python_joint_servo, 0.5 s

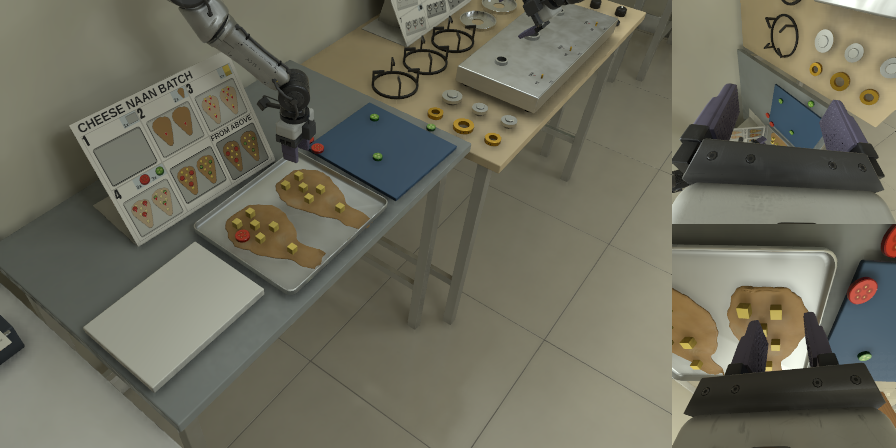R joints 23 65 -94 106 29 -44 32, 194 -375 86, 0 0 -100, -62 79 0, 43. L joints 11 64 -55 129 87 -84 -12, 156 247 292, -64 -31 -71, 64 30 -71, 94. Torso joints 687. Base. Camera 1310 -779 1065, -63 29 -72, 41 91 1
right.servo_j([0.406, 1.139, -1.646, 1.846, 0.500, -0.764, 0.559])
right.gripper.move(0.043)
left.servo_j([0.187, 1.124, -0.967, 2.257, 1.524, -1.470, -0.210])
left.gripper.move(0.094)
torso.move(0.687)
base.move(0.000, 0.000, 0.000)

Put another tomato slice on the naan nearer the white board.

right.servo_j([0.276, 1.035, -1.646, 1.990, 0.261, -0.958, 0.700])
